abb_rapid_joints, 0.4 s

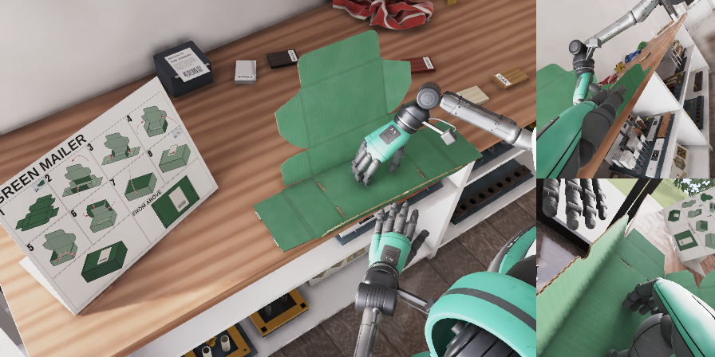R joints 26 34 -23 92 70 -78 -56, 469 -174 867, 1 0 -100, 24 97 0, 62, tips 14 9 125, 20 84 125, 4 88 125, -13 90 121, -27 92 108. L joints 9 46 -55 124 37 -23 -7, 303 -32 863, 21 -41 -89, -39 80 -46, 29, tips 56 -104 74, 27 -143 97, 4 -153 102, -18 -145 97, -40 -123 85. Torso joints 324. Base. Camera 18 594 1924, 46 -42 -78, -68 -73 -1
T_ROB_R: MoveAbsJ [25.5,34.3,-23.3,91.9,69.9,-78.2,-56.2], vmax, fine, tool0;
T_ROB_R: g_MoveTo 61.9;
T_ROB_R: Set_thumb [13.7,9.3,124.5];
T_ROB_R: Set_index [20.3,84.0,125.3];
T_ROB_R: Set_middle [4.1,88.5,125.0];
T_ROB_R: Set_ring [-12.6,89.8,121.3];
T_ROB_R: Set_little [-27.5,91.8,108.3];
T_ROB_L: MoveAbsJ [9.5,46.4,-55.3,124.1,36.6,-22.7,-7.2], vmax, fine, tool0;
T_ROB_L: g_MoveTo 29.0;
T_ROB_L: Set_thumb [55.7,-104.1,74.0];
T_ROB_L: Set_index [27.0,-143.1,97.1];
T_ROB_L: Set_middle [4.1,-153.1,102.2];
T_ROB_L: Set_ring [-17.7,-145.3,97.5];
T_ROB_L: Set_little [-39.8,-123.0,84.9];
Set_torso [323.6];
Set_base [0.0,0.0,0.0];

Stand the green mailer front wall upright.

T_ROB_R: MoveAbsJ [24.0,34.4,-24.2,93.3,70.6,-78.8,-58.0], vmax, fine, tool0;
T_ROB_R: g_MoveTo 68.4;
T_ROB_R: Set_thumb [15.2,5.6,124.8];
T_ROB_R: Set_index [20.9,88.2,125.7];
T_ROB_R: Set_middle [4.1,88.1,125.2];
T_ROB_R: Set_ring [-12.6,89.9,121.2];
T_ROB_R: Set_little [-27.5,91.0,108.6];
T_ROB_L: MoveAbsJ [9.6,46.4,-55.3,124.0,36.7,-22.8,-7.2], vmax, fine, tool0;
T_ROB_L: g_MoveTo 28.7;
T_ROB_L: Set_thumb [56.1,-104.1,74.3];
T_ROB_L: Set_index [26.4,-143.1,97.4];
T_ROB_L: Set_middle [4.3,-152.9,102.6];
T_ROB_L: Set_ring [-17.7,-144.3,97.5];
T_ROB_L: Set_little [-39.8,-122.5,85.3];
Set_base [0.1,-0.1,0.0];
